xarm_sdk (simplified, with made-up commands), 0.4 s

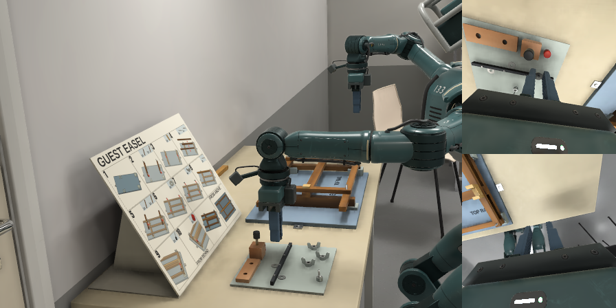R 362 -222 974, 0 -1 -100, -1 -100 1, 30. L 478 525 832, 0 0 -100, -1 -100 0, 15. Base. Camera 214 1632 1323, 30 -92 -26, -95 -29 -6
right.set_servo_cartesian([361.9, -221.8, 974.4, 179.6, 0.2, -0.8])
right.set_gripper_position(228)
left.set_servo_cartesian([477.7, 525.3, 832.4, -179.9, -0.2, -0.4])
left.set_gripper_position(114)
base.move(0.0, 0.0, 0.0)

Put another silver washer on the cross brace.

right.set_servo_cartesian([362.0, -221.9, 974.3, 179.6, 0.2, -0.8])
left.set_servo_cartesian([504.4, 434.9, 861.3, -179.9, 0.0, -0.4])
left.set_gripper_position(0)
